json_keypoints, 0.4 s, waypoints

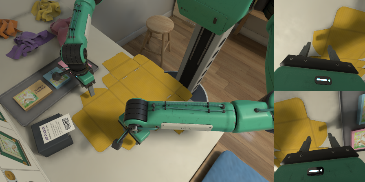R 673 -161 58, 0 7 -100, 0 -100 -7, 62. L 675 135 59, 0 -6 -100, -1 -100 6, 62. Base. Camera 841 288 710, -42 -37 -83, -71 70 5
{"right": {"points": [672.9, -169.5, 177.6, 673.2, -120.3, 60.8, 672.8, -201.6, 55.1]}, "left": {"points": [674.2, 142.4, 178.3, 674.3, 94.1, 61.1, 675.0, 175.5, 56.0]}, "base": [0.0, 0.0, 0.000]}

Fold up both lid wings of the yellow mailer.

{"right": {"points": [670.8, -175.9, 137.6, 671.1, -126.4, 20.9, 670.5, -207.7, 14.9]}, "left": {"points": [674.5, 143.8, 139.8, 674.1, 95.6, 22.6, 675.5, 177.0, 17.5]}, "base": [0.0, 0.1, 0.000]}
